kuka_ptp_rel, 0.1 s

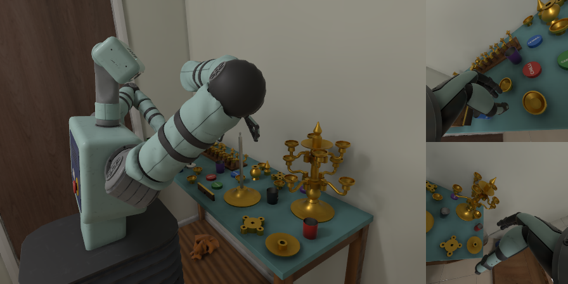R joints -35 139 87 130 144 -124 155, 360 -195 335, 0 -1 -100, 82 -57 1, 81, tips 13 -10 103, 18 89 104, 3 90 105. L joints 102 82 -114 143 65 -90 149, 405 269 78, 0 -1 -100, -90 -43 0, 21, tips 13 -22 104, 18 -56 105, 3 -56 105. Torso joints 207. Base. Camera -63 -774 580, 48 81 -33, 85 -53 -6

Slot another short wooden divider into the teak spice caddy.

L: PTP_REL {A1 0.08, A2 -4.11, A3 1.21, A4 0.13, A5 0.43, A6 -1.06, A7 0.37}
L: GRIP(21.9)
